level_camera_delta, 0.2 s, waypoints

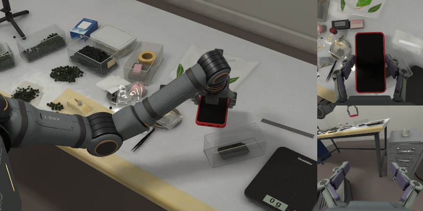R 88 1123 356, 24 20 95, 94 19 -28, 106. L 131 961 1114, 8 88 46, 98 1 -18, 82. Camera 1836, -2 66 75, 100 2 0

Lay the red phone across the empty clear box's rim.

R500500500500500500500 L539513449499503499489
